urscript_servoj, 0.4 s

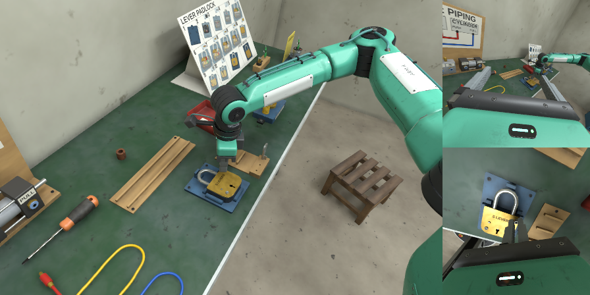R joints 96 77 -110 113 86 -77 -159, 481 -444 56, -1 0 -100, 25 -97 0, 8. L joints 26 16 -7 133 -109 70 -6, 506 68 316, 42 -90 -7, -89 -43 15, 110. Torso joints 590. Base. Camera 410 115 675, 10 -71 -70, -98 -21 7
servoj([1.6753, 1.3492, -1.9177, 1.9691, 1.4969, -1.3435, -2.7668]) # right
rq_move(237) # right
servoj([0.4547, 0.2800, -0.1273, 2.3176, -1.9027, 1.2152, -0.0963]) # left
rq_move(0) # left
set_torso([0.590])
set_base([0.000, 0.000, 0.0000])

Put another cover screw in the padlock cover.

servoj([1.6611, 1.3456, -1.9220, 1.9660, 1.4876, -1.3283, -2.7641]) # right
rq_move(254) # right
set_base([0.000, 0.000, 0.0003])
